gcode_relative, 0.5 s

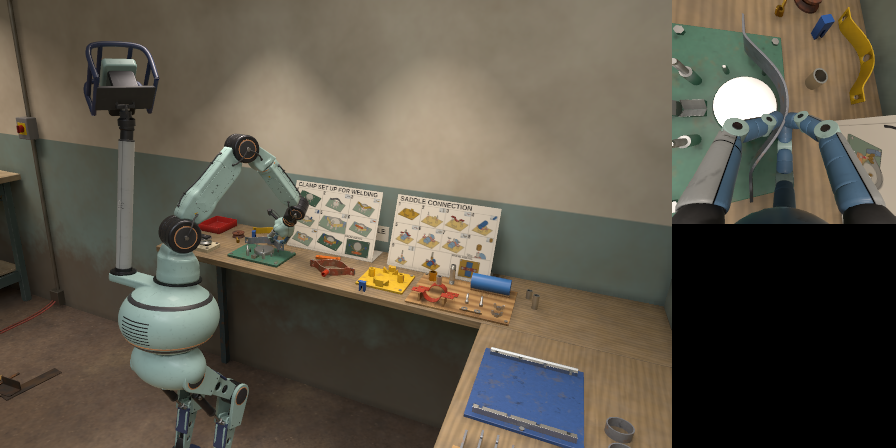R 461 -74 910, 25 61 -75, 88 -46 -8, 0, tips 0 -9 146, 5 4 146, -5 4 146. Base. Camera -1265 -1181 1685, 86 40 -32, 43 -90 3

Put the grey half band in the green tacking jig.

G91 G1 X-0.1 Y-0.5 Z-19.8 A-0.4 B0.3 C0.1 S24.5
